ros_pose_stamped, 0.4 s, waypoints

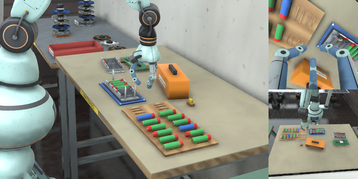R 400 -136 96, 1 4 -100, 1 100 4, 37, tips 0 -27 147, 23 13 147, -23 13 146. Base. Camera -205 -1324 629, 39 83 -39, 91 -42 2
pose: {position: {x: 0.3999, y: -0.1356, z: 0.0960}, orientation: {x: 0.007, y: 1.000, z: 0.021, w: 0.003}}
gripper: {position: 0.0371}
thumb: {thumb_x: 0.0000, thumb_y: -0.0267, thumb_z: 0.1470}
index: {index_x: 0.0230, index_y: 0.0131, index_z: 0.1467}
middle: {middle_x: -0.0230, middle_y: 0.0131, middle_z: 0.1463}
base: {forward: 0.0000, left: 0.0000, turn_left: 0.000}

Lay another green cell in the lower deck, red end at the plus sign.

pose: {position: {x: 0.4250, y: -0.2359, z: 0.0842}, orientation: {x: 0.007, y: 1.000, z: -0.029, w: 0.003}}
gripper: {position: 0.0376}
thumb: {thumb_x: 0.0000, thumb_y: -0.0261, thumb_z: 0.1467}
index: {index_x: 0.0235, index_y: 0.0135, index_z: 0.1467}
middle: {middle_x: -0.0229, middle_y: 0.0130, middle_z: 0.1463}
